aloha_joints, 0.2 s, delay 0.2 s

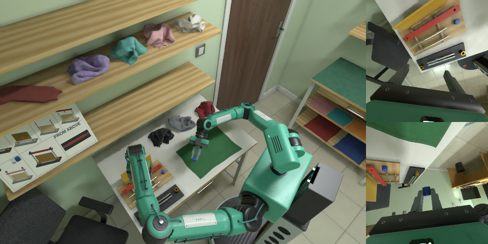R joints 66 31 -67 110 106 -61 140, 477 54 175, -25 78 -57, -95 -30 0, 20. L joints 122 48 -120 90 107 -93 -14, 613 364 247, -7 13 -99, -76 -64 -3, 93. Torso joints 538. Base. Camera 84 673 1405, 39 -50 -77, -80 -60 -1
[2.133, 0.843, -2.093, 1.579, 1.865, -1.619, -0.243, 0.84, 1.146, 0.549, -1.162, 1.914, 1.857, -1.067, 2.442, 0.19, 0.538, 0.000, 0.000, 0.000]

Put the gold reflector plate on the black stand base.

[2.103, 0.779, -2.092, 1.534, 1.828, -1.634, -0.504, 0.78, 1.143, 0.550, -1.163, 1.914, 1.855, -1.065, 2.440, 0.00, 0.540, 0.000, 0.000, 0.000]
